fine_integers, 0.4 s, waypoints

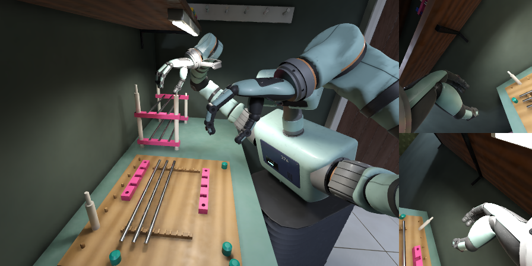R 540 -168 385, 42 7 -91, 89 16 42, 40, tips 12 13 104, 18 66 105, 3 66 105. L 539 174 384, 41 -8 -91, -89 16 -42, 43, tips 9 -11 104, 18 -67 106, 4 -67 105. Base. Camera 699 413 512, -39 -82 -42, -91 41 4
54032,-16825,38545,18136,21583,4711,3987,1210,1310,10410,1756,6554,10515,339,6559,10513,53876,17448,38362,-18152,21708,-4865,4337,897,-1072,10431,1791,-6655,10566,352,-6684,10521,0,0,0

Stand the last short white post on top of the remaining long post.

53932,-17001,38575,18142,21579,4766,3962,1230,1336,10409,1753,6560,10512,344,6544,10507,53775,17276,38449,-18134,21693,-4850,4328,890,-1091,10431,1787,-6599,10562,343,-6636,10593,1557,4815,415
